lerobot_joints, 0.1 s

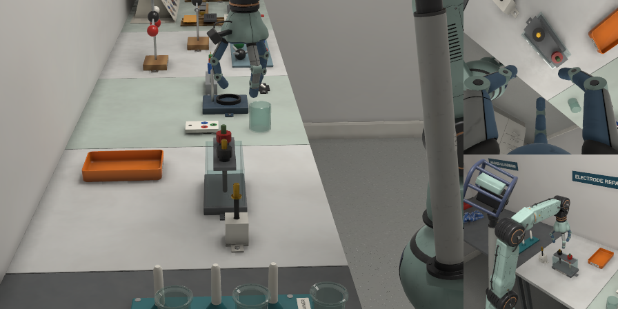R joints -37 -2 88 -7 85 72, 340 221 254, 0 0 -100, 82 -57 0, 73, tips 0 -51 147, 36 20 147, -36 20 147. Torso joints 150. Base. Camera -434 1325 706, 54 -73 -41, -81 -59 -1
{"j1.pos": -36.7, "j2.pos": -1.5, "j3.pos": 87.7, "j4.pos": -6.8, "j5.pos": 84.7, "j6.pos": 71.6, "grip.pos": 51, "thumb_x.pos": 0.0, "thumb_y.pos": -51.0, "thumb_z.pos": 146.8, "index_x.pos": 35.6, "index_y.pos": 20.4, "index_z.pos": 146.9, "middle_x.pos": -35.6, "middle_y.pos": 20.4, "middle_z.pos": 146.9, "t1.pos": 150.4, "forward.pos": 0.0, "left.pos": 0.0, "turn_left.pos": 0.0}

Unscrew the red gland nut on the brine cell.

{"j1.pos": -35.7, "j2.pos": 0.5, "j3.pos": 85.9, "j4.pos": -6.6, "j5.pos": 84.4, "j6.pos": 99.2, "grip.pos": 37, "thumb_x.pos": 0.0, "thumb_y.pos": -40.0, "thumb_z.pos": 146.8, "index_x.pos": 25.6, "index_y.pos": 14.4, "index_z.pos": 146.9, "middle_x.pos": -25.6, "middle_y.pos": 14.4, "middle_z.pos": 146.9, "t1.pos": 150.4, "forward.pos": -0.2, "left.pos": 0.1, "turn_left.pos": 0.0}
